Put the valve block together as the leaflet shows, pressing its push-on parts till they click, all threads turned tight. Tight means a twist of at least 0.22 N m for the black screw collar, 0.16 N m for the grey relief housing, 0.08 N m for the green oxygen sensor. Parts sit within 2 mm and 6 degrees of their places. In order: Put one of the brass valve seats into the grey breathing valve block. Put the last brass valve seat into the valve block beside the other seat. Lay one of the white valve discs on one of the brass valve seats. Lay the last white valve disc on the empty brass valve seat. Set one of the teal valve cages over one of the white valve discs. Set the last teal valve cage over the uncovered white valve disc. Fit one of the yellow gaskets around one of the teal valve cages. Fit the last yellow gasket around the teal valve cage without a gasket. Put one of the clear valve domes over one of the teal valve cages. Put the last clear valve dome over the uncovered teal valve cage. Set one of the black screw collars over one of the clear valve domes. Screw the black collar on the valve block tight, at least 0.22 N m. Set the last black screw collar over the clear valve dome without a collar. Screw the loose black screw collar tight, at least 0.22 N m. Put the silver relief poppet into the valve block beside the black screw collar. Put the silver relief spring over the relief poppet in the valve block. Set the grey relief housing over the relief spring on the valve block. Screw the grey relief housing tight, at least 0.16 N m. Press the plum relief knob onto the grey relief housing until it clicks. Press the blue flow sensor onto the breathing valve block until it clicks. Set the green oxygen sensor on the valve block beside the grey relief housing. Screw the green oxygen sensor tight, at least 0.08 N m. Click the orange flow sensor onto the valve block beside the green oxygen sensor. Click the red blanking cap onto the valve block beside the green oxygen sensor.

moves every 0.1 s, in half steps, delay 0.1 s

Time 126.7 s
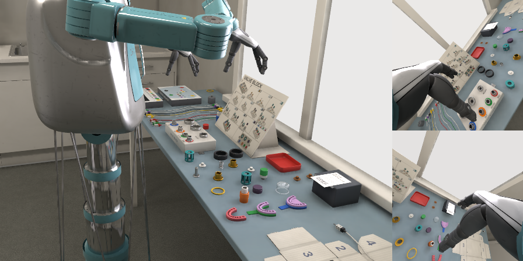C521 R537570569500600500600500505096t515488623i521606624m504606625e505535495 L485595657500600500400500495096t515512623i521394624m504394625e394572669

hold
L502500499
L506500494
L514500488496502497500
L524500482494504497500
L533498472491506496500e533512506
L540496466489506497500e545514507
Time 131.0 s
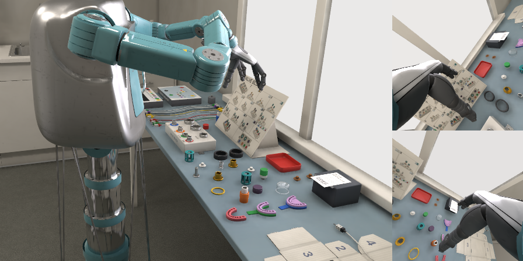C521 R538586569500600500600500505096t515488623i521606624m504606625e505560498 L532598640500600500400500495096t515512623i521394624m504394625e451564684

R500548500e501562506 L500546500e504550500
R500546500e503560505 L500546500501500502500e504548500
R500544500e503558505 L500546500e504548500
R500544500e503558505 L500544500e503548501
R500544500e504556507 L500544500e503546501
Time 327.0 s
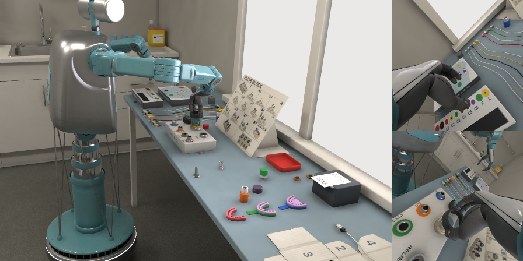C521 R502647681500600500442500581052t516514624i524581625m506580625e474583612 L446638809500600500407500464054t515488624i524419625m506419625e357602832

R500502500500394500500
R503500501499394498500
R499500498497396499500e523498590
R499500498497396499500
R502498499499394498500
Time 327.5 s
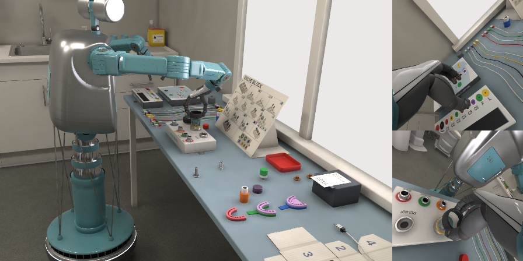C521 R502647682500600500400500501052t516514624i524581625m506580625e482583635 L446638809500600500407500464054t515488624i524419625m506419625e357602832

R502502499499394498500e505490559
R502500499499422498500
R500498500499462498500
hold
hold
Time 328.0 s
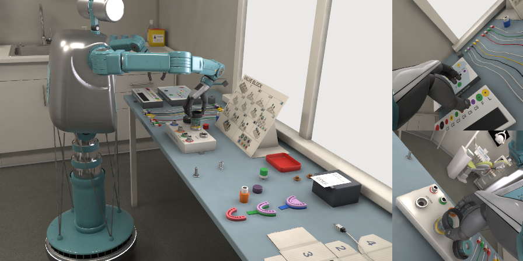C521 R502647681500600500415500448052t516514624i524581625m506580625e482582643 L446638809500600500407500464054t515488624i524419625m506419625e357602832

hold
R500500500
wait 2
R500502500
R500508500498500501500
R500516500
R500522500
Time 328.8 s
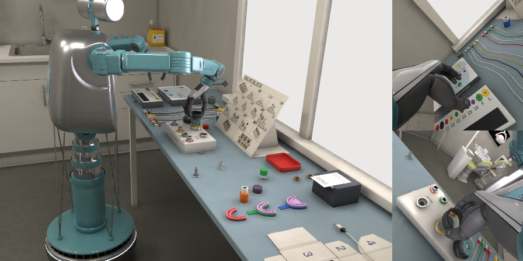C521 R502648681500600499414500448052t516514624i524581625m506580625e482583644 L446638809500600500407500464054t515488624i524419625m506419625e357602832

R499526498
R499526498
R500526500
R500528500
R500526500
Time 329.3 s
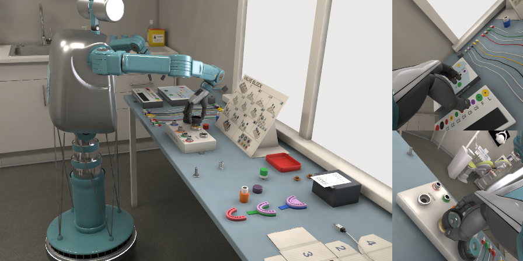C521 R502655681500600499414500448052t516514624i524581625m506580625e482587645 L446638809500600500407500464054t515488624i524419625m506419625e357602832

R500524500
R500520500
R500514500
R500506500
hold
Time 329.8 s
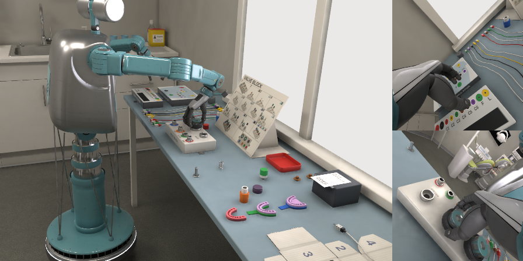C521 R502659681500600499414500448052t516513624i524580625m506580625e482589645 L446638809500600500407500464054t515488624i524419625m506419625e357602832

hold
R500502500500542500500e500502484
R500502500500586500500
R502502499500606500500e495506441
R502502499502608499500
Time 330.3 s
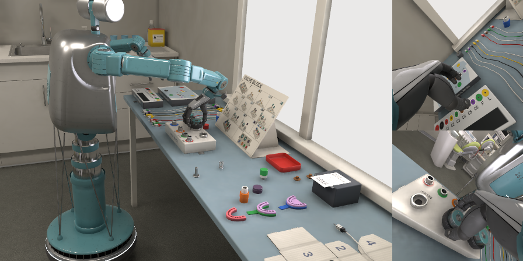C521 R502659681500600499400500493052t516513624i524580625m506580625e482590639 L446638809500600500407500464054t515488624i524419625m506419625e357602832

R501502497502608499500e486498414
R501502497501608502500
R502502499501608502500
R502502499500610500500e464490403
R501502497500610500500
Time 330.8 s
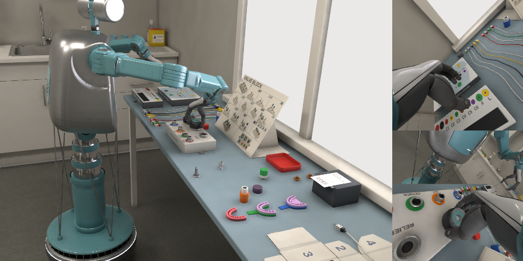C521 R502660681500600499437501577052t516514624i524580625m506580625e476589616 L445638809500600500407500464054t515488624i524419625m506419625e357602832

R501502497502606499500e456478417
R501502497502596499500
R501504497502586499500
R501504497501578502500
R501502497501568502500e488468484
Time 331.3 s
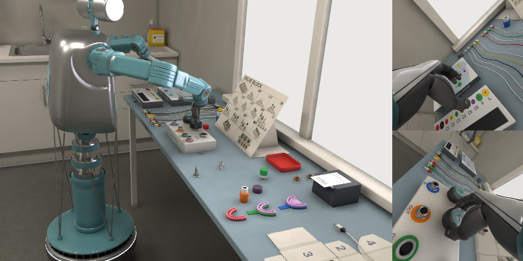C521 R502660681500600499514501599052t516514624i524581625m506580625e467583601 L445638809500600500407500464054t515488624i524419625m506419625e357601832

R499504498500562500500e490482487
R499504498500558500500e487512485
R498504497500564500500e486536483
R498504497500574500500
R499504498500582500500t501520497i497488499m501489498
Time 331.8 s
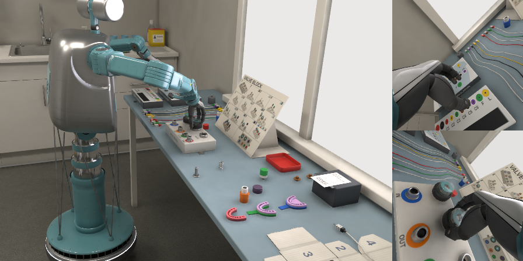C521 R502660681500600500565500576052t516514624i524581625m506581625e465586598 L445639809500600500407500464054t515488624i524419625m506419625e357602832

R499504498500594500500
R499502498500602500500
R499504498500608500500e544522570
R499504498500610500500
R499502498499610498500
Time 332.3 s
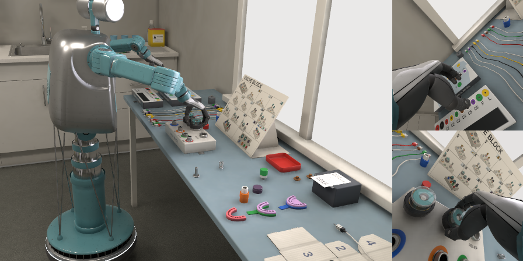C521 R502660681500600501600500497052t516514624i523581625m507581625e473592611 L446638809500600500407500464054t515488624i524419625m506419625e357602832

R499502498499608498500e536526592
R499504498498608501500
R499504498498604501500e525502585
R499502498498570501500
Re507488526
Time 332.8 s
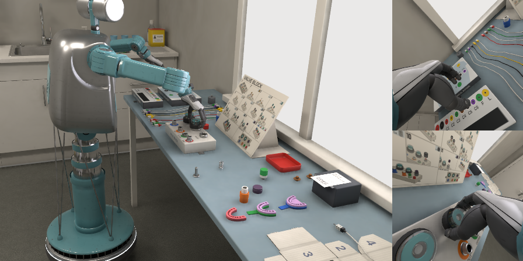C521 R502660681500600500563500422052t516513624i523580625m507580625e480595631 L446639809500600500407500464054t515488624i524419625m506419625e357602832

R499502498500506500500
hold
hold
R499502498498496501500t500512498i499494499m500495499
R499502498500494500500t500501500i500499500m500499500
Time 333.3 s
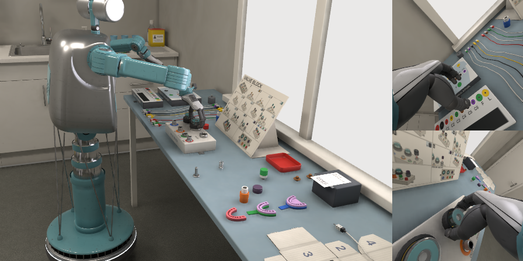C521 R502660681500600500561500421053t516513624i523580625m507580625e480594632 L446638809500600500407500464054t515488624i524419625m506419625e357602832

R499502498500492500500t500499500i500501500m500501500
R499502498500492500500t499499500i500502500m500502500
R500502500500488500500t499499500i500502500m500502500
R500500500500478500500t499498500i500503500m500503500
R500500500500444500500t499495500i500504500m500504500
